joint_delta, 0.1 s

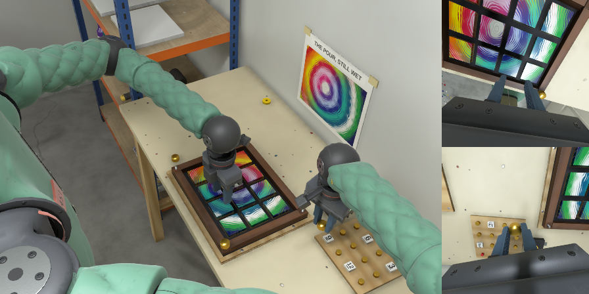R joints 90 42 -109 112 -98 72 -121, 696 -149 122, -1 0 -100, -21 98 0, 24. L joints 59 40 -80 128 65 -95 86, 541 70 110, 0 0 -100, 4 -100 0, 39. Torso joints 781. Base. Camera 144 -589 1029, 37 61 -70, 85 -52 -1

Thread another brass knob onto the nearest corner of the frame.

R499439504463511496343476 L500563518485516525466500 T501
